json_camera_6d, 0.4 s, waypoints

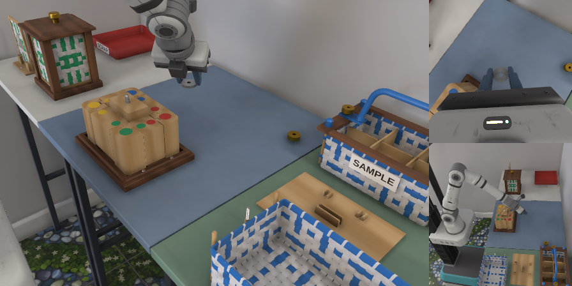R -58 -148 876, 10 35 93, 98 13 -16, 33. Base. Camera 517, 2 -82 -57
{"arm": {"position": [-0.058, -0.148, 0.876], "rotation": [0.178, -0.928, 0.328, 0.979, 0.132, -0.156], "gripper": 0.033}, "base": [0.000, 0.000, 0.000]}

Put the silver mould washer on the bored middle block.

{"arm": {"position": [-0.152, -0.141, 0.795], "rotation": [0.047, -0.937, 0.345, 0.999, 0.042, -0.022], "gripper": 0.027}, "base": [0.000, 0.000, 0.000]}
